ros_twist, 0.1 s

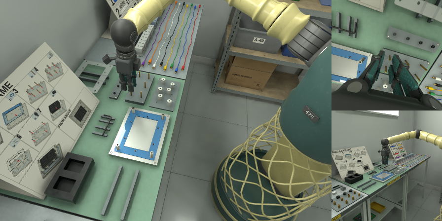R 730 -396 951, 0 1 -100, -54 -84 -1, 22. Base. Camera 843 234 1568, -26 -57 -77, -94 34 6

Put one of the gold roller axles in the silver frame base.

twist: {linear: {x: 0.015, y: -0.033, z: -0.038}, angular: {x: 0.00, y: 0.00, z: 0.00}}
gripper: {position: 0.022}
cmd_vel: {linear: {x: 0.000, y: 0.000}, angular: {z: 0.00}}
